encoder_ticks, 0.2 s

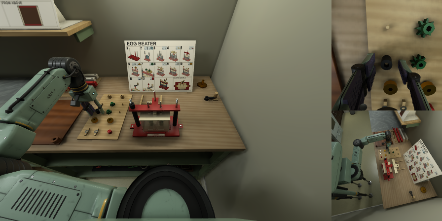R joints -88 98 82 90 -98 -98 -3, 631 373 29, 0 0 -100, 1 -100 0, 44. Torso joints 596. Base. Head 0 48. Camera 235 0 474, 67 0 -74, 0 -100 0
1047,3162,2978,3068,935,932,2012,44,596,0,0,2048,2048,2595

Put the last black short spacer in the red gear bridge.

1047,3162,2978,3068,935,931,2011,8,596,0,0,2048,2048,2595
